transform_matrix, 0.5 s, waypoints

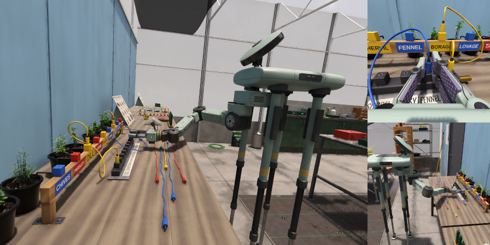R 827 -90 899, 99 -13 -6, -13 -99 2, 12. Base. Camera 682 1023 1174, -14 -98 -16, -99 13 8
matrix: 0.059 -0.126 0.990 0.827 0.010 -0.992 -0.127 -0.090 0.998 0.018 -0.058 0.899; gripper: 0.012
base: 0.000 0.000 0.000

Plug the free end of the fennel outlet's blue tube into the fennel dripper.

matrix: 0.057 -0.125 0.990 0.827 0.009 -0.992 -0.126 -0.090 0.998 0.016 -0.055 0.900; gripper: 0.027
